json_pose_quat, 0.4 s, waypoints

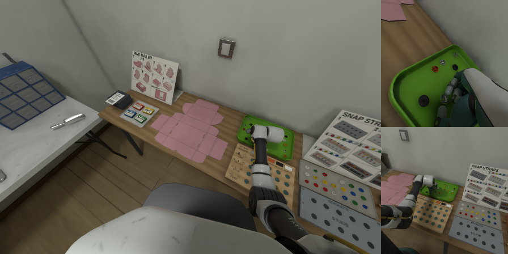R 571 -285 800, -1 0 -100, 100 1 -1, 12, tips 17 28 106, 17 66 107, 6 43 74, -10 40 66, -22 39 60. Base. Camera 69 12 1498, 58 12 -80, 20 -98 0
{"arm": {"position": [0.571, -0.285, 0.800], "rotation": [0.002, -0.705, -0.709, 0.003], "gripper": 0.012, "thumb": [0.017, 0.028, 0.106], "index": [0.017, 0.066, 0.107], "middle": [0.006, 0.043, 0.074], "ring": [-0.010, 0.040, 0.066], "little": [-0.022, 0.039, 0.060]}, "base": [0.000, 0.000, 0.000]}

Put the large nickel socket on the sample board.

{"arm": {"position": [0.573, -0.285, 0.801], "rotation": [0.000, -0.705, -0.709, -0.001], "gripper": 0.013, "thumb": [0.017, 0.027, 0.106], "index": [0.017, 0.066, 0.108], "middle": [0.006, 0.044, 0.075], "little": [-0.021, 0.040, 0.059]}}
